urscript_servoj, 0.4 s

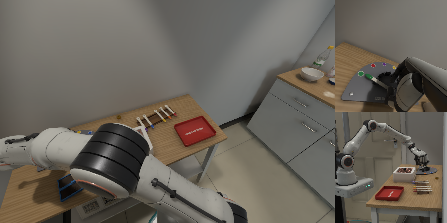R joints -72 38 80 -65 65 80, 407 635 38, 6 5 -100, 100 1 6, 3, tips 24 49 155, 26 85 157, 9 63 103, -14 57 93, -30 55 84. Torso joints 362. Base. Camera 22 155 671, 70 -4 -71, -6 -100 0
servoj([-1.2505, 0.6635, 1.3902, -1.1271, 1.1272, 1.3924])
rq_move(249)
set_thumb([0.024, 0.049, 0.155])
set_index([0.026, 0.085, 0.157])
set_middle([0.009, 0.063, 0.103])
set_ring([-0.014, 0.057, 0.093])
set_little([-0.030, 0.055, 0.084])
set_torso([0.362])
set_base([0.000, 0.000, 0.0000])

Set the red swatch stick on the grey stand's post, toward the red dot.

servoj([-1.1432, 0.4496, 1.6008, -1.0371, 0.8964, 1.1928])
rq_move(250)
set_thumb([0.024, 0.049, 0.154])
set_index([0.025, 0.085, 0.157])
set_middle([0.009, 0.062, 0.105])
set_little([-0.030, 0.055, 0.085])
